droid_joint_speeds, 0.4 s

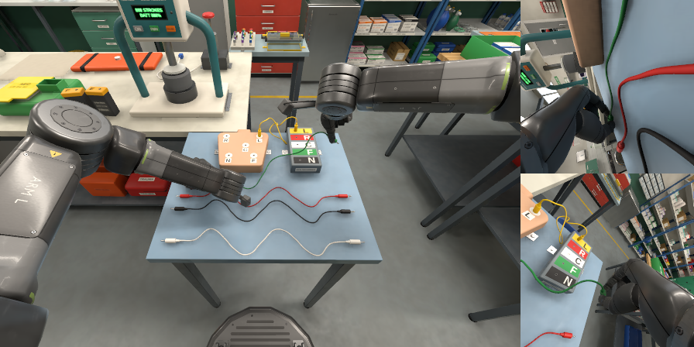R joints 110 34 -114 102 -119 80 -104, 536 -197 171, -2 -30 -95, 99 -15 3, 0, tips 16 36 124, 16 58 126, 7 44 65, -10 43 57, -22 41 52. L joints 90 16 -131 94 40 -96 75, 500 227 11, 1 82 -57, -100 1 0, 0, tips 15 -37 122, 16 -59 124, 7 -44 67, -10 -41 59, -21 -40 54. Torso joints 348. Base. Head 0 49. Camera 75 -1 556, 65 0 -76, 0 -100 0

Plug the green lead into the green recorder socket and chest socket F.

[0.00, 0.04, 0.03, 0.02, 0.01, -0.03, 0.01, 1.00, 0.000, 0.000, 0.000, 0.000, 0.000, 0.000, 0.000, 0.000, 0.000, 0.000, 0.000, 0.000, 0.000, 0.000, 0.000, 0.11, 0.09, 0.08, 0.13, 0.04, -0.01, -0.02, 1.00, 0.000, 0.003, 0.003, -0.001, -0.002, 0.003, 0.000, -0.003, -0.006, 0.000, -0.002, -0.006, -0.001, -0.002, -0.003, 0.000, 0.000, 0.000, 0.000, 0.00, 0.00]
